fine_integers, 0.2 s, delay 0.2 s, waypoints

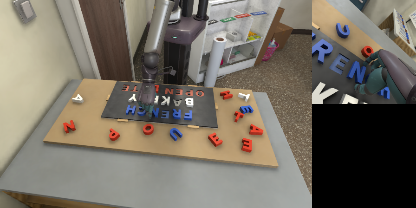R 543 167 44, 0 0 -100, 93 37 0, 39, tips 15 9 125, 16 82 126, 6 44 64, -10 41 57, -22 41 52. Base. Camera 1029 491 682, -60 -36 -71, -50 86 -2
54299,16694,4425,17593,26008,-48,3887,1464,940,12456,1551,8223,12573,608,4431,6420,-990,4148,5704,-2208,4143,5158,0,0,0

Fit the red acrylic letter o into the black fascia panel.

55144,17006,6910,17592,26007,-46,4324,1469,700,12451,1477,8585,12558,607,4337,7343,-990,4048,6404,-2108,3943,5657,-13,60,0
